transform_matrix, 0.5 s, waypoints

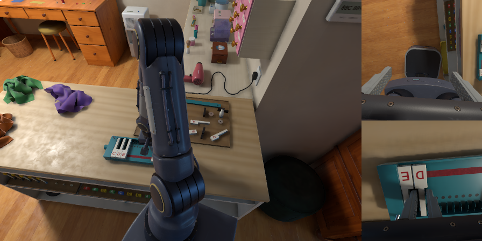R 251 -395 818, 0 -1 -100, 97 26 0, 16. L 375 43 1175, 0 0 -100, 0 -100 0, 110. Base. Head -68 52. Camera 0 -71 1535, 23 -57 -79, -93 -37 0
right matrix: -0.257 0.966 0.001 0.251 0.966 0.257 -0.012 -0.395 -0.011 -0.002 -1.000 0.818; gripper: 0.016
left matrix: 1.000 0.000 -0.002 0.375 0.000 -1.000 0.001 0.043 -0.002 -0.001 -1.000 1.175; gripper: 0.110
base: 0.000 0.000 0.000
head: -1.190 0.903

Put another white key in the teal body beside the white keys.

right matrix: 0.412 0.911 -0.008 0.229 0.911 -0.412 -0.015 -0.440 -0.017 -0.001 -1.000 0.871; gripper: 0.050
left matrix: 1.000 0.000 -0.001 0.375 0.000 -1.000 0.000 0.043 -0.001 0.000 -1.000 1.175
